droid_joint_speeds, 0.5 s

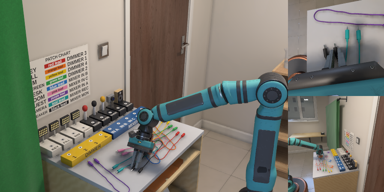R joints -42 -4 121 38 61 84, 389 452 17, -27 48 -84, 87 49 0, 12. Camera -710 1126 949, 76 -50 -41, -54 -84 2

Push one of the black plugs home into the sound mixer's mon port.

[-0.09, -0.06, -0.38, -0.59, 0.45, 0.29, 1.00]
